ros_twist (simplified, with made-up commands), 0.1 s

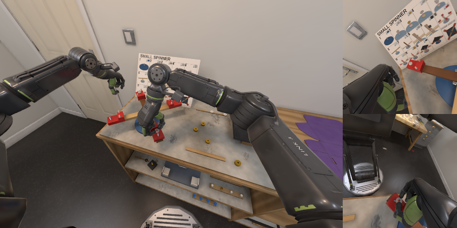R 391 81 144, 9 -23 -97, -65 72 -24, 4, tips 18 32 107, 18 59 108, 7 43 68, -10 41 61, -21 40 55. L 617 309 180, 0 0 -100, -99 15 0, 15, tips 17 -25 107, 17 -68 108, 6 -43 74, -10 -40 66, -21 -39 59. Base. Head 3 44. Camera 106 7 515, 72 4 -69, 5 -100 0

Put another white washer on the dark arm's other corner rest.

right_twist: {linear: {x: -0.011, y: -0.003, z: -0.039}, angular: {x: -0.20, y: 0.17, z: -0.09}}
right_gripper: {position: 0.001}
right_thumb: {thumb_x: 0.000, thumb_y: 0.000, thumb_z: 0.000}
right_index: {index_x: 0.000, index_y: 0.000, index_z: 0.000}
right_middle: {middle_x: 0.000, middle_y: 0.000, middle_z: 0.000}
right_ring: {ring_x: 0.000, ring_y: 0.000, ring_z: 0.000}
right_little: {little_x: 0.000, little_y: 0.000, little_z: 0.000}
left_twist: {linear: {x: 0.000, y: 0.000, z: 0.000}, angular: {x: 0.00, y: 0.00, z: 0.00}}
left_gripper: {position: 0.015}
left_thumb: {thumb_x: 0.000, thumb_y: 0.000, thumb_z: 0.000}
left_index: {index_x: 0.000, index_y: 0.000, index_z: 0.000}
left_middle: {middle_x: 0.000, middle_y: 0.000, middle_z: 0.000}
left_ring: {ring_x: 0.000, ring_y: 0.000, ring_z: 0.000}
left_little: {little_x: 0.000, little_y: 0.000, little_z: 0.000}
cmd_vel: {linear: {x: 0.000, y: 0.000}, angular: {z: 0.00}}
head: {pan: 0.00, tilt: 0.00}
